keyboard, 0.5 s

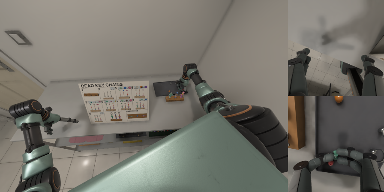R 333 682 558, 1 100 -3, -30 4 95, 5, tips 0 -12 129, 12 9 130, -12 10 130. L -512 610 198, 0 100 0, 90 0 44, 126, tips 0 75 145, 12 -74 147, -12 -74 147. Base. Camera 1486, 0 81 58, 100 0 0

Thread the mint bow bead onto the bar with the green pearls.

R> a8 r4 x3
